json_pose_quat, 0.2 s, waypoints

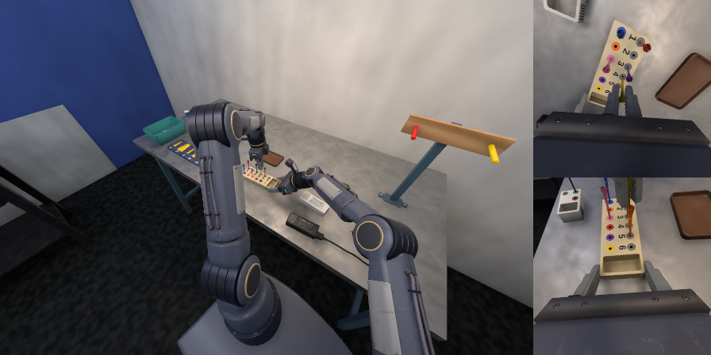R 445 409 882, -15 75 -64, 98 20 0, 70. L 445 498 944, 5 -7 -100, 85 52 0, 9. Camera 31 59 1502, 49 48 -73, 70 -72 0
{"right": {"position": [0.445, 0.409, 0.882], "rotation": [0.328, -0.571, -0.703, -0.269], "gripper": 0.070}, "left": {"position": [0.445, 0.498, 0.944], "rotation": [0.040, 0.489, 0.871, -0.021], "gripper": 0.009}}

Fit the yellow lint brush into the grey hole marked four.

{"right": {"position": [0.445, 0.408, 0.882], "gripper": 0.063}, "left": {"position": [0.445, 0.499, 0.939], "gripper": 0.007}}
